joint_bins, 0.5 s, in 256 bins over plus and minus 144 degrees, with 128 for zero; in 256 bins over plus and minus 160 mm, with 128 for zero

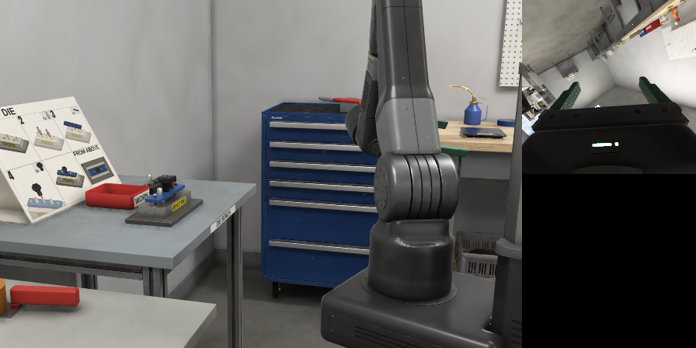R joints 49 33 125 -94 78 2, 145 -418 209, -64 -75 -16, 65 -64 40, 110. Torso joints 464. Base. Camera -319 940 428, 59 -78 -22, -80 -60 0

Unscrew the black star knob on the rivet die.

128 128 128 128 128 128 255 128 169 43 136
